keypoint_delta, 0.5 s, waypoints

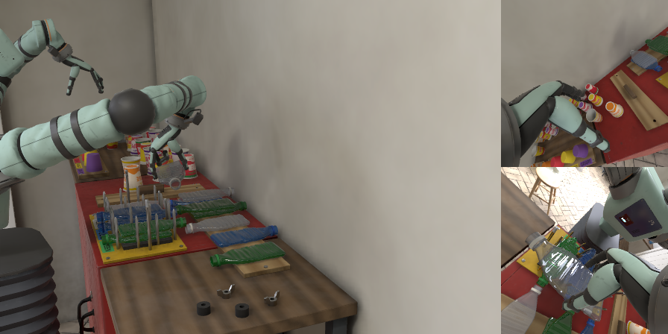R -211 334 1285, 20 98 9, -95 22 -24, 47, tips 13 -2 105, 13 77 106, 5 38 52. L -515 166 1629, 0 100 0, -84 0 -54, 81, tips 13 10 103, 18 -89 104, 3 -90 105. Base. Camera 506, 0 25 97, 100 2 0

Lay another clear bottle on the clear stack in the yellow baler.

R444500565458515440495495524t500507501i500492501m500500500 L500500500 B500500500
